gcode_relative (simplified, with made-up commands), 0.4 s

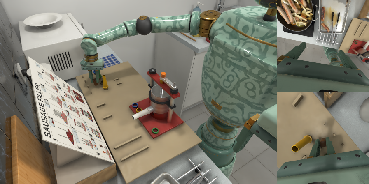R 577 -471 107, 10 18 -98, 87 -50 0, 20. L 477 324 412, 0 0 -100, 0 -100 0, 110. Base. Camera 741 336 730, -35 -65 -67, -88 48 -1

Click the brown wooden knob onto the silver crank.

T1 G91 G1 X11.1 Y32.6 Z41.4 A-0.4 B0.2 C4.6 S0.0
